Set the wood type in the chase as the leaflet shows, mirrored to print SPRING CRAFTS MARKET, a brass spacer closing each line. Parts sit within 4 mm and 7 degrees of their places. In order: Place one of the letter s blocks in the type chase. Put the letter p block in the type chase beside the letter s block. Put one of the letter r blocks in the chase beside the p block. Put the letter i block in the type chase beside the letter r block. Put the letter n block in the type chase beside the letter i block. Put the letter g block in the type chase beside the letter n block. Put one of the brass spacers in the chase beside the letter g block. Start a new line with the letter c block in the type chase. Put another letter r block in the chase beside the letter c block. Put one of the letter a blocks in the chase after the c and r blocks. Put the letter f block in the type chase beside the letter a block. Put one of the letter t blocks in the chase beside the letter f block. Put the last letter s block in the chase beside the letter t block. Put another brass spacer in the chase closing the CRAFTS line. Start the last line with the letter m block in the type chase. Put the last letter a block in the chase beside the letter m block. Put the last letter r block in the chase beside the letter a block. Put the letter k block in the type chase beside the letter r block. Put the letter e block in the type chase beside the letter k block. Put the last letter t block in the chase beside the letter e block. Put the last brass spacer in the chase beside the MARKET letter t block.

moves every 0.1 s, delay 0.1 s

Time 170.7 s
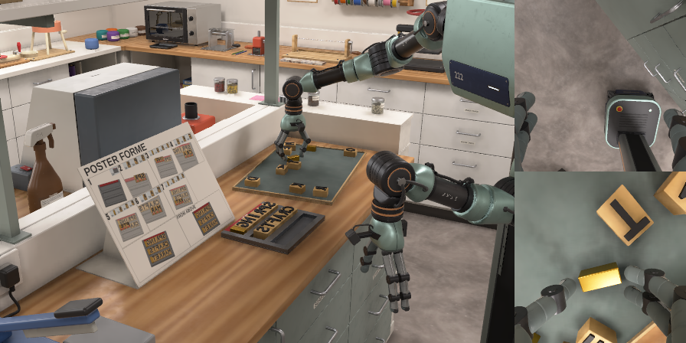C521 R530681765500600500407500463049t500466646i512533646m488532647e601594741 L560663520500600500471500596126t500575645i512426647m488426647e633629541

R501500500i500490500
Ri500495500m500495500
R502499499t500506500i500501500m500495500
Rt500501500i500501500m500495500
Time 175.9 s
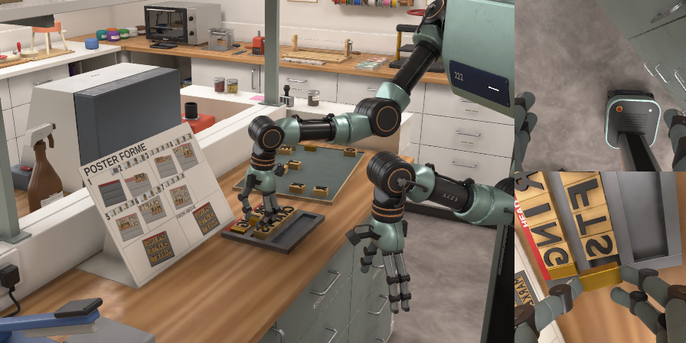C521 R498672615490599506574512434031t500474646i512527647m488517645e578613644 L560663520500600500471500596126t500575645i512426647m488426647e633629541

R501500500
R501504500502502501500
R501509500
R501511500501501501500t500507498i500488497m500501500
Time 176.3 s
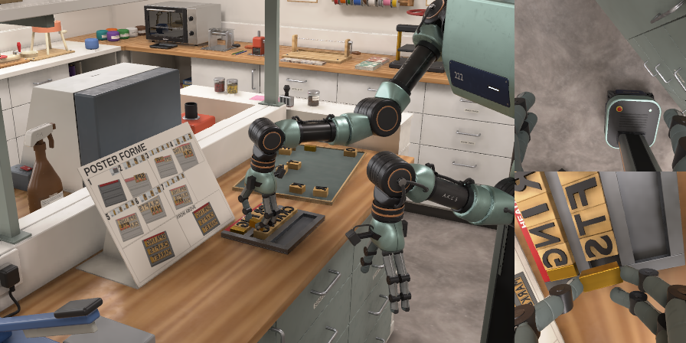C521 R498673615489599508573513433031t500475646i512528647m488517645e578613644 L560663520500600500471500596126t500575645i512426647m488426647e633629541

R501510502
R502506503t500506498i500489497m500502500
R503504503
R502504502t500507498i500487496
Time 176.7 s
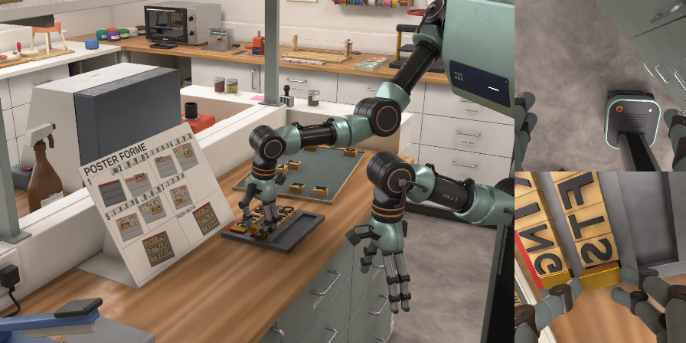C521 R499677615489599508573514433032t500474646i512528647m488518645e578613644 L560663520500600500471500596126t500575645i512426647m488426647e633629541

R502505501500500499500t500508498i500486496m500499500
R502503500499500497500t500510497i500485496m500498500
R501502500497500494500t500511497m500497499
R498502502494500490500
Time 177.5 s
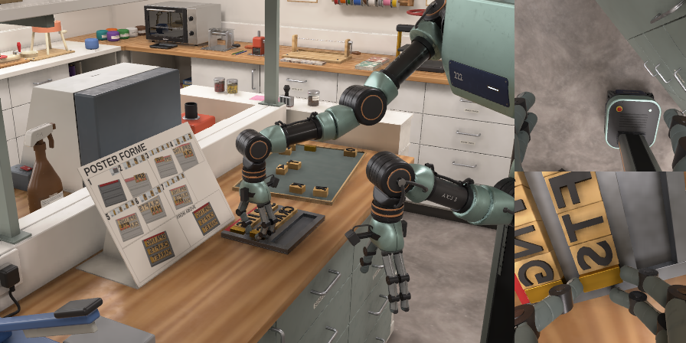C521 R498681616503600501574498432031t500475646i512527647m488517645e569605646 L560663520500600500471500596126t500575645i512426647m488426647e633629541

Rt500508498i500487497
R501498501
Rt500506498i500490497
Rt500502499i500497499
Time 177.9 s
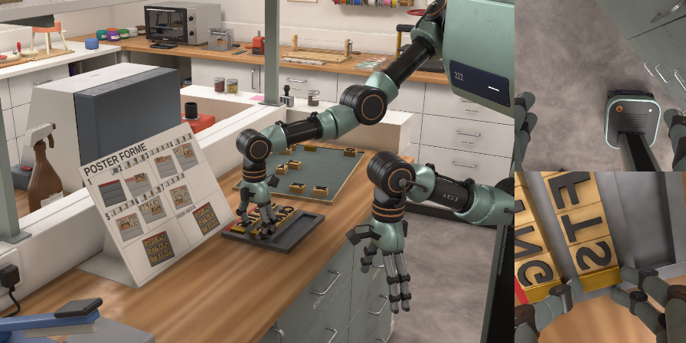C521 R499681616503600501574498432031t500474646i512527647m488517645e569605646 L560663520500600500471500596126t500575645i512426647m488426647e633629541

Rt500499500i500501500
Rt500498500i500502500m500502500
Rt500497500i500503500m500504500
Rt500496500i500504500m500505500
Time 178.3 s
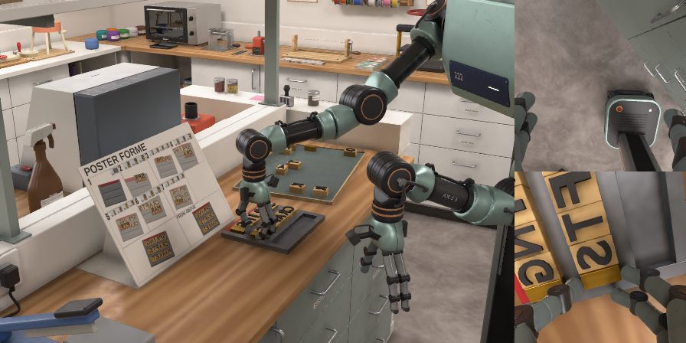C521 R498681616503600501574498432034t500473646i512529647m488518645e569605646 L560663520500600500471500596126t500575645i512426647m488426647e633629541

Rt500496500m500509501
Ri500501500m500509502
Rm500508502
Rt500498500i500499500
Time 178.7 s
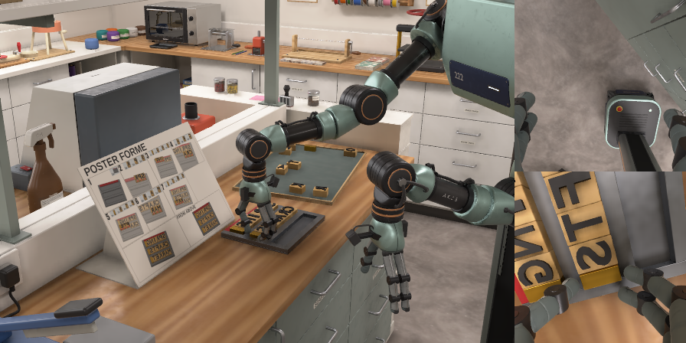C521 R498681616503600501574498432043t500470646i512532647m488527646e569605646 L560663520500600500471500596126t500575645i512426647m488426647e633629541

hold
R501496501t500497500
R501493501m500501500
R501488501
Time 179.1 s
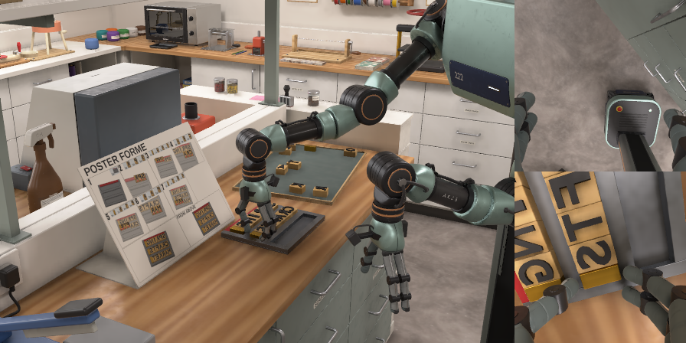C521 R498680616503600501574498432045t500468645i512531647m488530647e569605646 L560663520500600500471500596126t500575645i512426647m488426647e633629541

R503484502t500499500
R503482507500503500500t500501500
R504485514500506500500
R505490524500511500500
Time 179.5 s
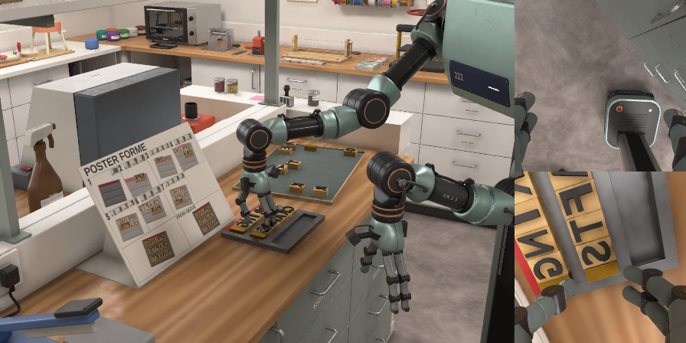C521 R499674617503600501572499430047t500467645i512531647m488531647e571608647 L560663520500600500471500596126t500575645i512426647m488426647e633629541

R507496534500516500500
R508499547500522500500
R509499556500526500500
R510499561500528500500
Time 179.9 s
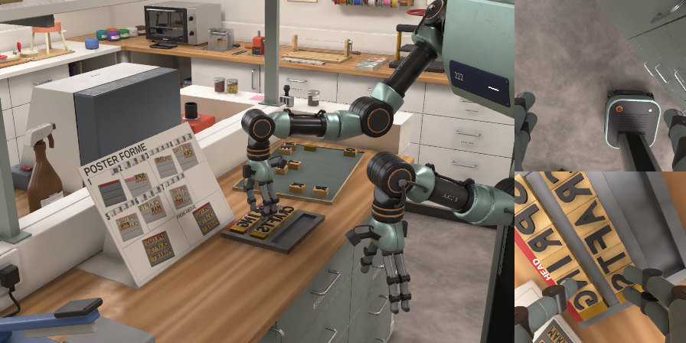C521 R501673633502600500551499414046t500468646i512531647m488531647e576616656 L560663520500600500471500596126t500575645i512426647m488426647e633629541

R511499563500530500500
R511499563500530500500
R511499563501530500500
R511500563501530500500
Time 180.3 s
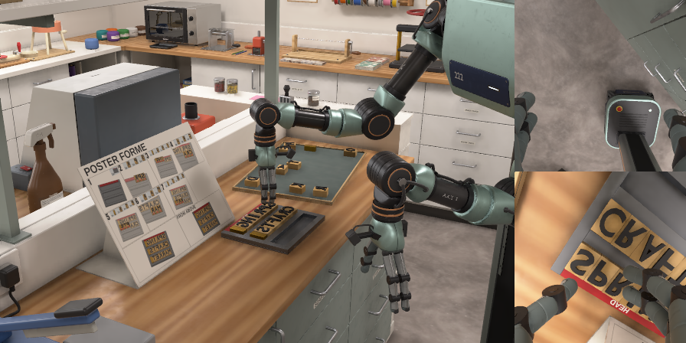C521 R506672660502600499510499400046t500468646i512531647m488531647e582623676 L560663520500600500471500596126t500575645i512426647m488426647e633629541

R511500563500530500500
R511499564500531501500
R511498563500531501500
R511499565500531500500
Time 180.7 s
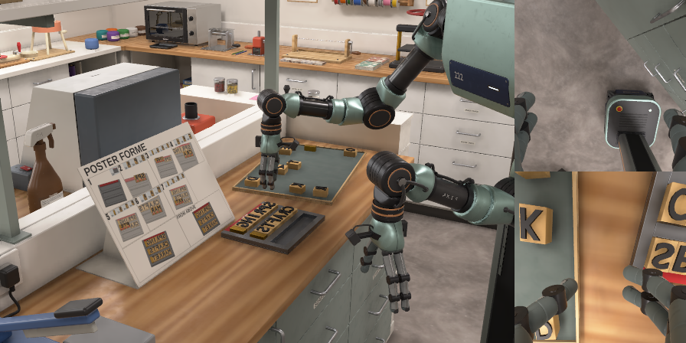C521 R510673687500600499466499406046t500468646i512531647m488531647e587622699 L560663520500600500471500596126t500575645i512426647m488426647e633629541

R511499564500531500500
R512499564501531500500
R512499563501530500500
R511499562500530500500
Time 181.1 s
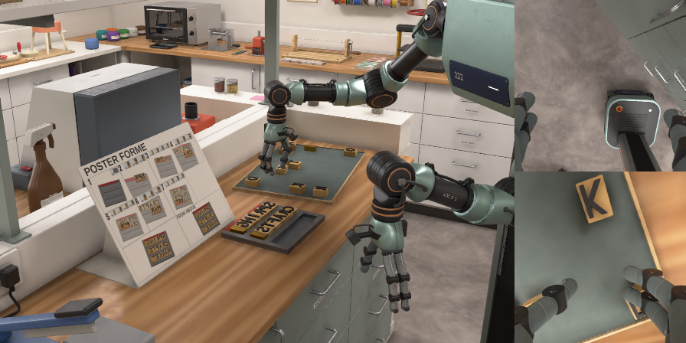C521 R515673714500600499428499430046t500468646i512531647m488531647e594613722 L560663520500600500471500596126t500575645i512426647m488426647e633629541

R511498563500531500500
R511498562501530500500
R511498563501530500500
R511498560500529500500
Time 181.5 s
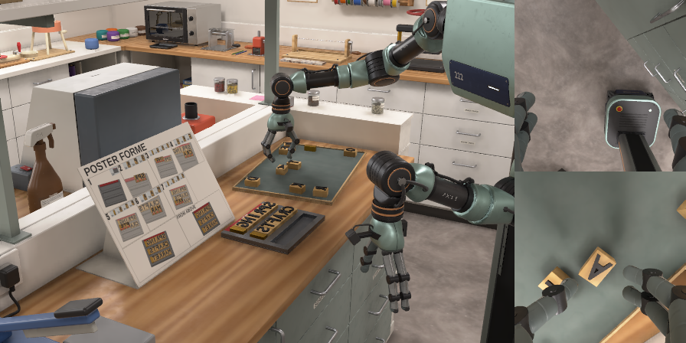C521 R519672741500600500405500469046t500468646i512531647m488531647e598600736 L560663520500600500471500596126t500575645i512426647m488426647e633629541

R511499556500527500500
R509499548501524500500
R507498537501519500500
R506498526501513500500
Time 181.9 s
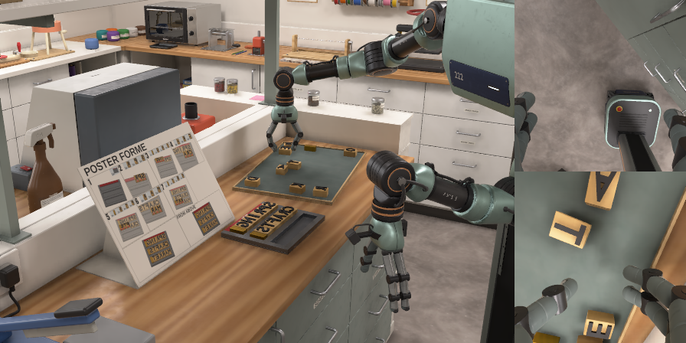C521 R523673763500600499400500506046t500468646i512531647m488531647e597593740 L560663520500600500471500596126t500575645i512426647m488426647e633629541

R505498518501508500500
R503499508501504500500
hold
R501498499
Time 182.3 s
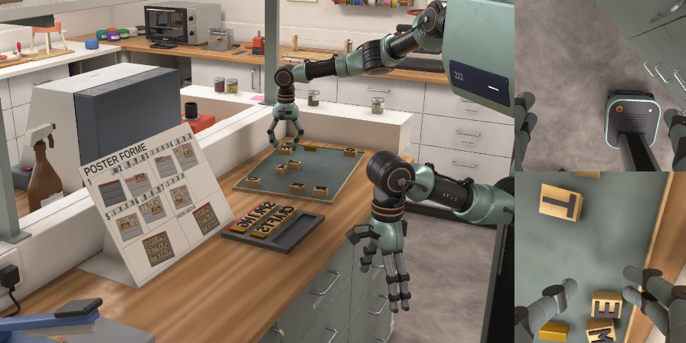C521 R524673770500600500402500517046t500468646i512531647m488531647e595592739 L560663520500600500471500596126t500575645i512426647m488426647e633629541

hold
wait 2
R502498498
R502498497
hold
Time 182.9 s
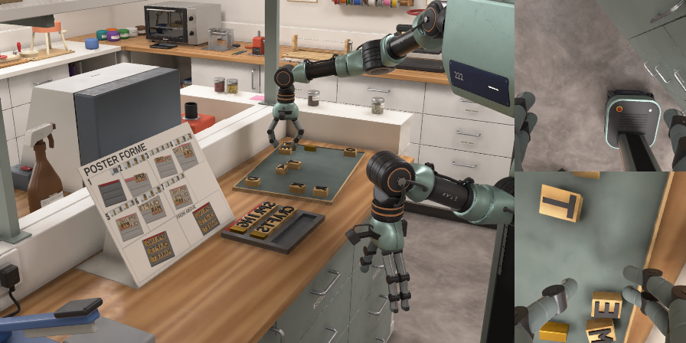C521 R524672770500600500401500517046t500468646i512531647m488531647e595592739 L560663520500600500471500596126t500575645i512426647m488426647e633629541

hold
hold
B498498501
B491492504
B480482509
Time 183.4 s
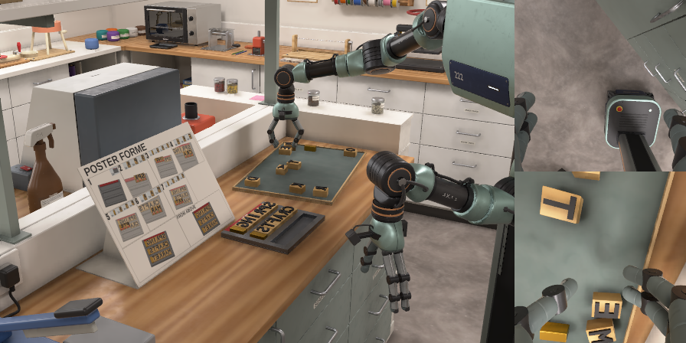C521 R524672770500600500401500517046t500468646i512531647m488531647e595592740 L560663520500600500471500596126t500575645i512426647m488426647e633629541

B470472514
B462464518
B457459521
B455458522
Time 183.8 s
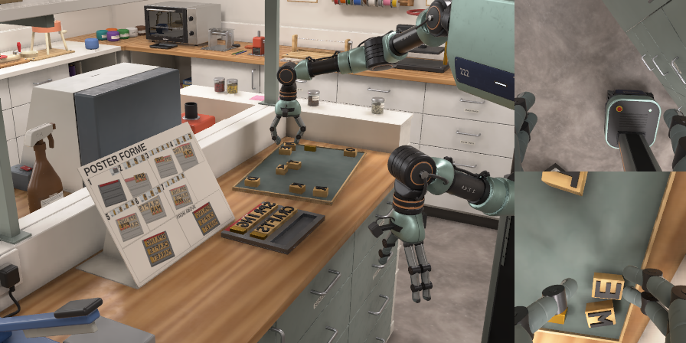C521 R527672779500600501401500513046t500468646i512531647m488531647e599592751 L575663531500600500467500594126t500575645i512426647m488426647e644629554

B457459521
B460462519
B467469516
B477478512
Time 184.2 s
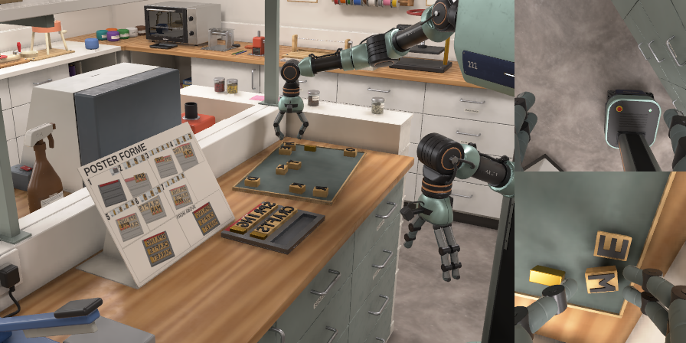C521 R530672792500600500400500507046t500468646i512531647m488531647e603592769 L591663547500600500462500592126t500575645i512426647m488426647e660629575

B486487507
hold
hold
hold
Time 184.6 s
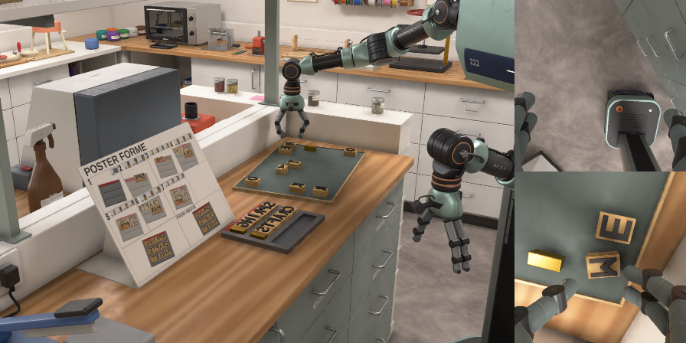C521 R531672797500600500400500505046t500468646i512531647m488531647e605592776 L597662554500600500460500592126t500575645i512426647m488426647e667629583

hold
hold
hold
hold
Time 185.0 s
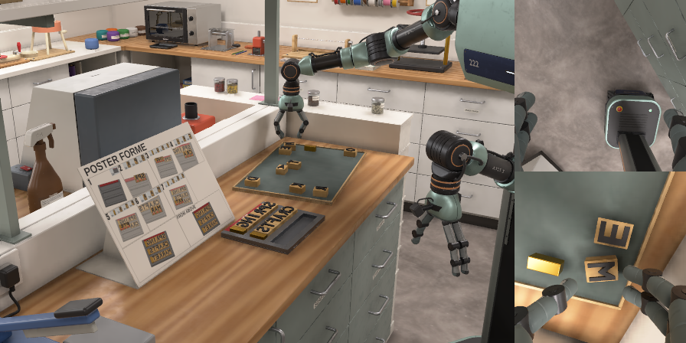C521 R530672796500600500400500505046t500468646i512531647m488531647e605592775 L597663553500600500460500592126t500575645i512426647m488426647e666629583

hold
hold
hold
R500501498500499500500t500498500i500501499m500502500
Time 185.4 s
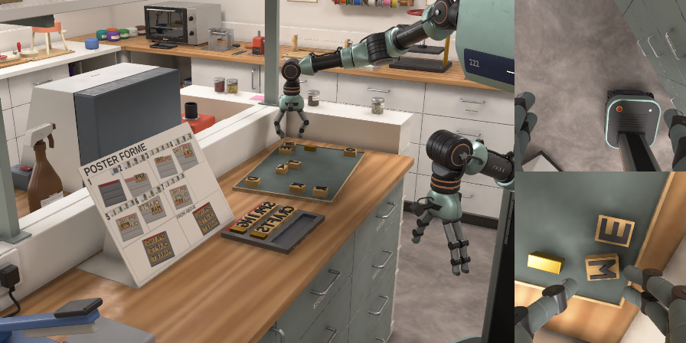C521 R531672796500600500400500505046t500468646i512531647m488531647e605592776 L597663553500600500460500592126t500575645i512426647m488426647e666629583

R499503497500498500500
R500506497500498500500
R501509498500498500500i500501500
R501512498
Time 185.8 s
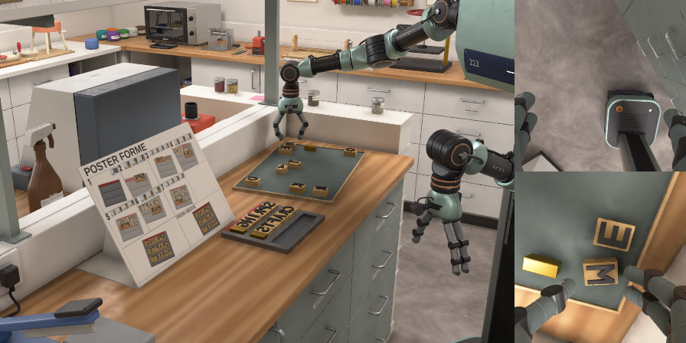C521 R530675796500600500400500503049t500466645i512532646m488532647e604594774 L597663553500600500460500592126t500575645i512426647m488426647e666629583

R501513499
R501511499
R501507499
R502503499
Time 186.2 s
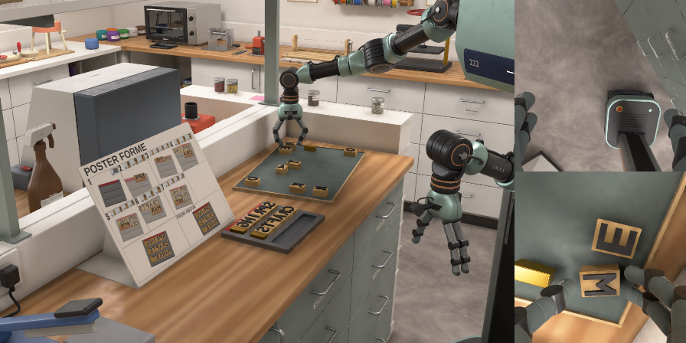C521 R530680795500600500400500502049t500466645i512532646m488532647e601597770 L597663553500600500460500592126t500575645i512426647m488426647e666629583

R502500500
hold
hold
Rt500504500i500496500m500496500
R501499499t500505500i500495500m500495500
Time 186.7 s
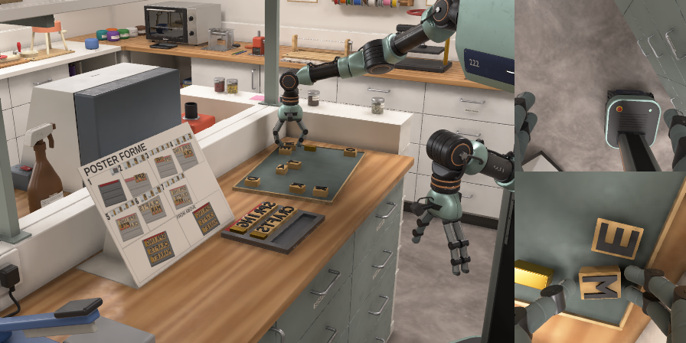C521 R530681795500600500400500502049t500466645i512532646m488532647e601598769 L597663553500600500460500592126t500575645i512426647m488426647e666629583

Rt500505500m500495500
R502499500t500505500i500495500m500495500
R502499500t500505500i500495500m500495500
Rt500501500i500499500m500499500
R502497499t500504499i500497499m500497499
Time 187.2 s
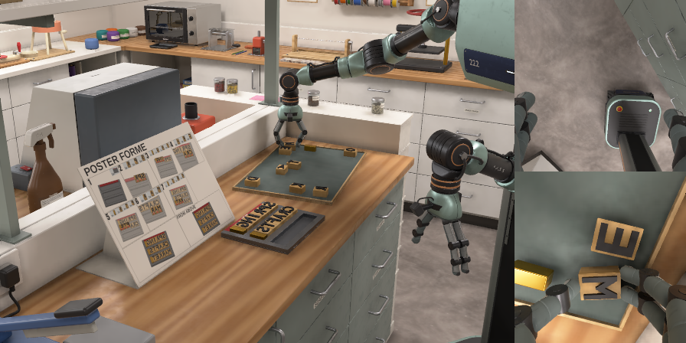C521 R530681795500600500400500502039t500471646i512527647m488527647e601598769 L597663553500600500460500592126t500575645i512426647m488426647e666629583

R502494499t500508497i500495498m500494498
R501488500t500511497i500493498m500492498
R501484500t500510497
R502481500i500492498m500492498
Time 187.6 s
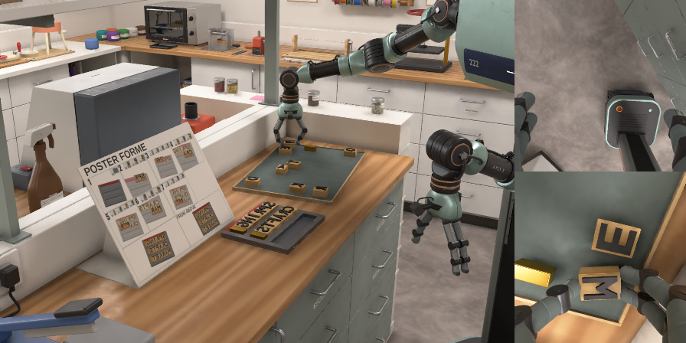C521 R530678796500600500400500502038t500472645i512527646m488527646e602597771 L597663553500600500460500592126t500575645i512426647m488426647e666629583

R502482498
R502484493500501501500
R502487487500502501500
R503492476500504501500
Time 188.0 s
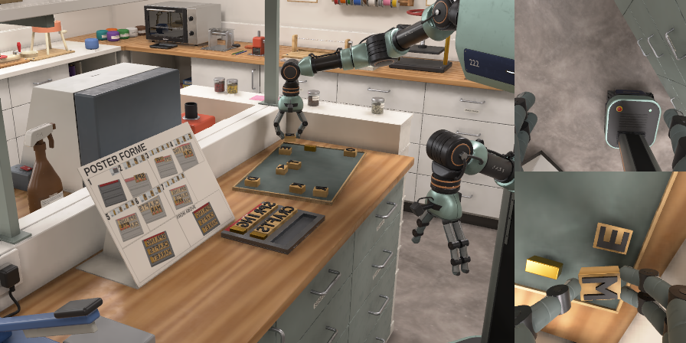C521 R530672794499600500400499503038t500472645i512527646m488527646e605593775 L597663553500600500460500592126t500575645i512426647m488426647e666629583

R503496466499506501500
R503499453499507501500
R503499444500508501500
R504499438500510502500
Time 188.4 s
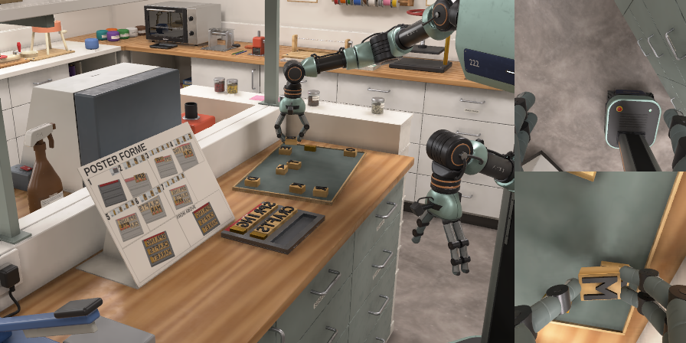C521 R530671778498600500401498511038t500472645i512527646m488527646e608592778 L597663553500600500460500592126t500575645i512426647m488426647e666629583

R504498436500511502500
R504499436500510502500
R503499435500510502500
R503499436500510502500
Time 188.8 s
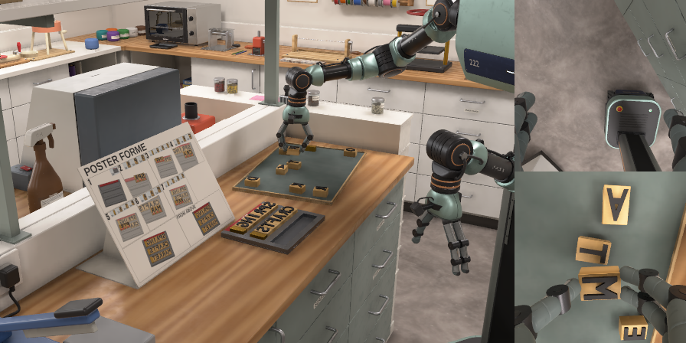C521 R531671754496600501403496524038t500472645i512527646m488527646e610601772 L597663553500600500460500592126t500575645i512426647m488426647e666629583

R503499436500510502500
R504499437501510502500
R504499436501510502500
R504499435500510502500
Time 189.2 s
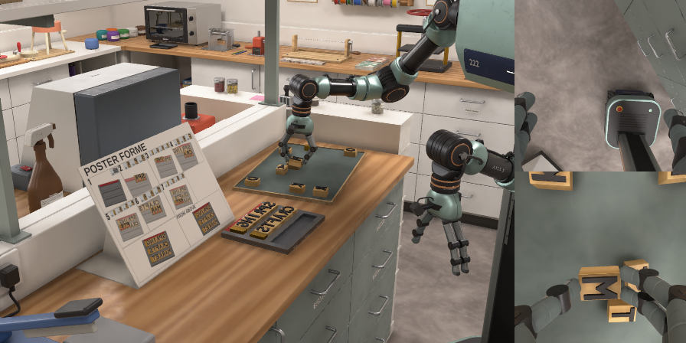C521 R532671724493600503409492540038t500472645i512527646m488527646e610617755 L597663553500600500460500592126t500575645i512426647m488426647e666629583

R503499437501510501500
R503499437501510501500
R503499440501509502500
R503499451501508502500
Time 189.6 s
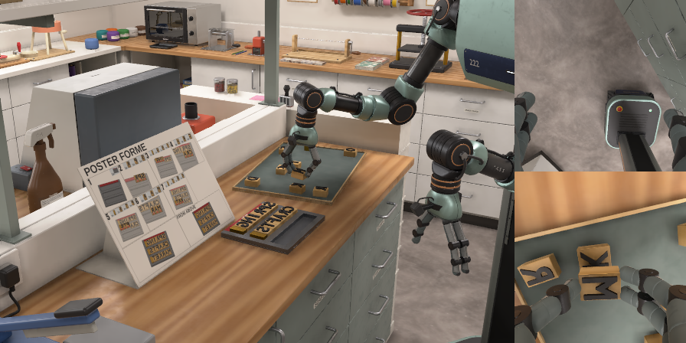C521 R532671697492600505416490553038t500472645i512527646m488527646e609628727 L597663553500600500460500592126t500575645i512426647m488426647e666629583

R503499460501507501500
R503499472500505501500
R502499483500502501500
R501500493
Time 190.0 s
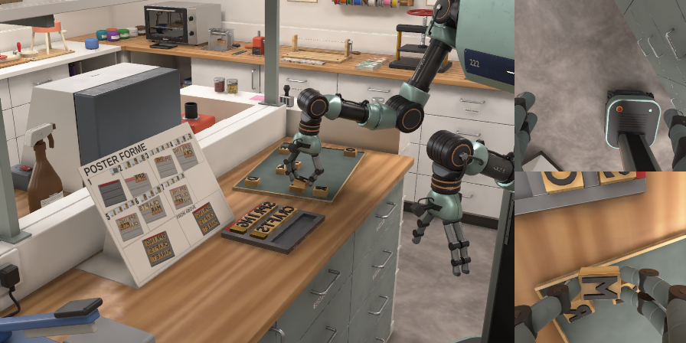C521 R533671682490599507421488560038t500472645i512527646m488527646e610629709 L597663553500600500460500592126t500575645i512426647m488426647e666629583

R501500498
hold
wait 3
R500499502
R500500503500501500500
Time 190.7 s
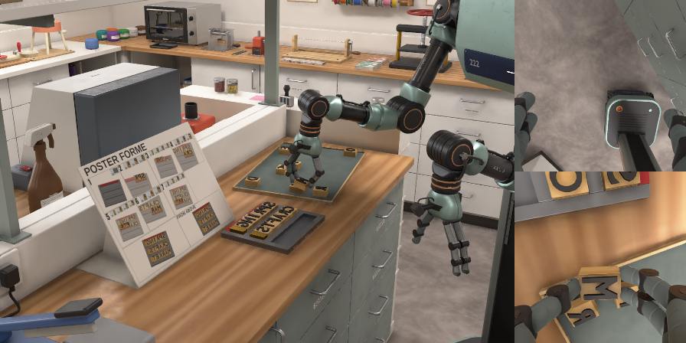C521 R533671680490599507421488560038t500472645i512527646m488527646e611629707 L597663553500600500460500592126t500575645i512426647m488426647e666629583

hold
hold
hold
B501503505
B504511519
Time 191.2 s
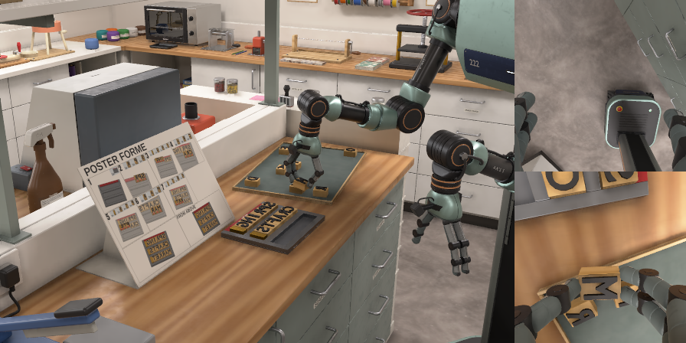C521 R533671681490599507421488561038t500472645i512527646m488527646e610629707 L597663553500600500460500592126t500575645i512426647m488426647e666629583

B507522536
B508528545
B508526543
B505517529
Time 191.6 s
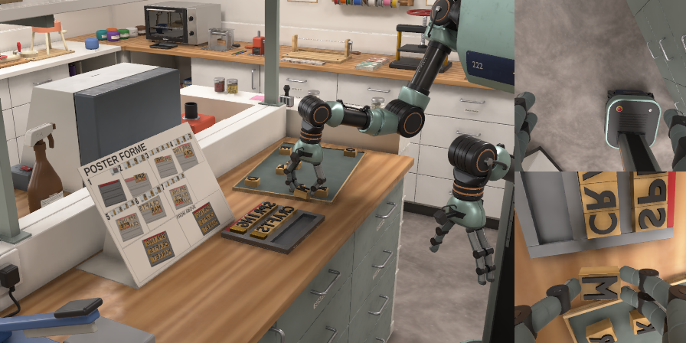C521 R533672661490599506416488554038t500472645i512527646m488527646e608629693 L608663539500600500452500588126t500575645i512426647m488426647e675629574

hold
R499500510
hold
hold
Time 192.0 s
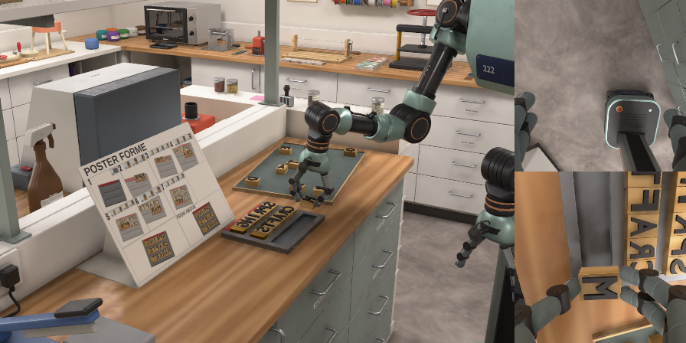C521 R535671647489599506414488549038t500472645i512527646m488527646e608629685 L616663529500600501447499585126t500575645i512426647m488426647e680629570

hold
hold
hold
hold
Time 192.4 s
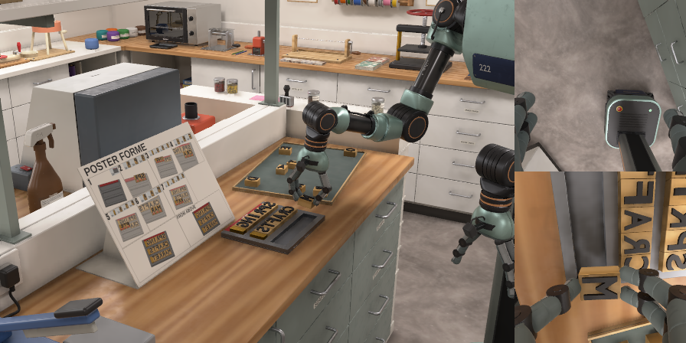C521 R534672648490599506414488549038t500472645i512527646m488527646e607629685 L615663530500600500448500585126t500575645i512426647m488426647e680629570

hold
hold
R501502498
R502506495501499500500
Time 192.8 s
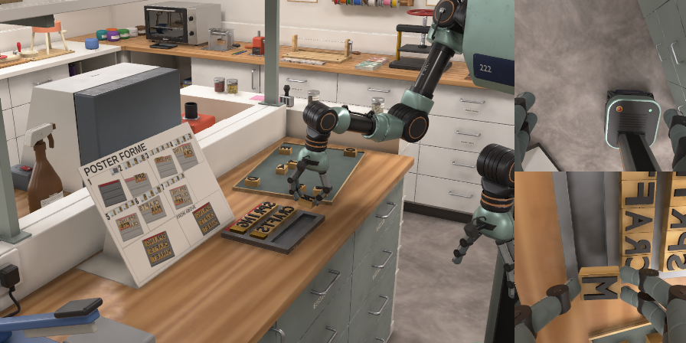C521 R534671648489599506414488549038t500472645i512527646m488527646e607629685 L615663531500600500448500585126t500575645i512426647m488426647e680629570

R502510495
R501513499
R501514501
R501513501
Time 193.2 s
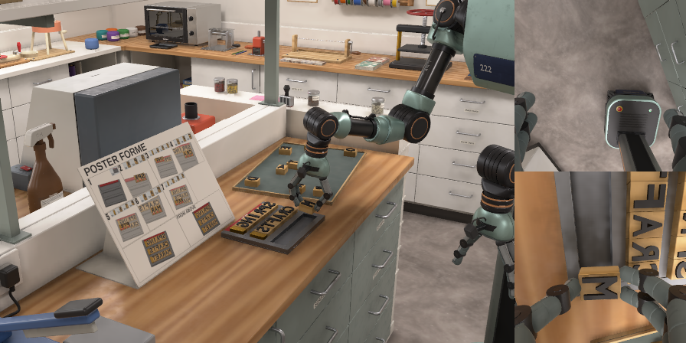C521 R534676647490599507413488548038t500472645i512527646m488527646e608629684 L615663530500600500448500585126t500575645i512426647m488426647e680629570

R503508500
R504503500500500499500
R502501501498500496500
R500501502496500494500
